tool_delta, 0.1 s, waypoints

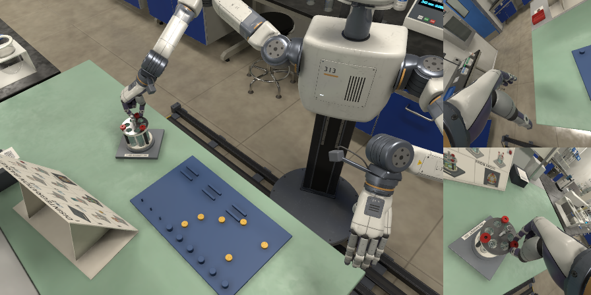R -363 884 989, 0 100 1, -99 0 -14, 5, tips 15 33 125, 17 61 126, 7 44 69, -10 41 63, -22 41 56. L 265 778 407, 0 100 0, 36 0 93, 96, tips 15 12 123, 21 -106 124, 4 -106 125, -13 -107 122, -28 -104 102. Base. Camera 1008, -4 74 67, 100 6 0

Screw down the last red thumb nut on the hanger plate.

R500500500500501501507t502496499i498505499m500500499r500500500l500500500 L500500500 B500500500
